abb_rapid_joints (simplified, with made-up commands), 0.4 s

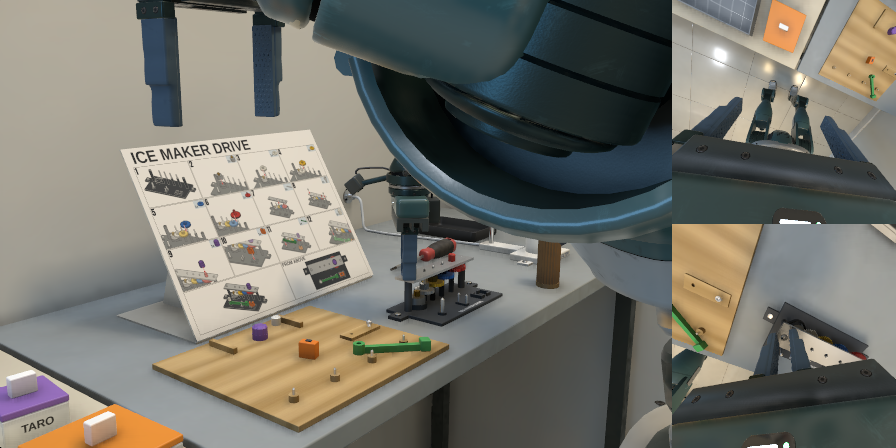R joints 88 74 -110 89 -90 69 165, 428 -467 922, 0 0 -100, 50 -87 0, 16. L joints 112 29 -84 112 -65 98 -94, 346 66 1199, 0 0 -100, 0 -100 0, 110. Torso joints 474. Base. Camera -16 507 1226, 50 -84 -21, -86 -51 -1
T_ROB_R: MoveAbsJ [88.3,73.9,-109.8,88.9,-89.9,68.7,165.1], v10, fine, tool0;
T_ROB_R: g_MoveTo 15.9;
T_ROB_L: MoveAbsJ [112.4,28.6,-83.8,112.2,-65.1,97.7,-93.6], v10, fine, tool0;
T_ROB_L: g_MoveTo 110.0;
Set_torso [474.2];
Set_base [0.0,0.0,0.0];

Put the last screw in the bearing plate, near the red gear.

T_ROB_R: MoveAbsJ [89.3,74.4,-109.2,89.7,-90.0,70.2,164.0], v10, fine, tool0;
T_ROB_R: g_MoveTo 16.0;
Set_base [0.1,0.0,0.0];
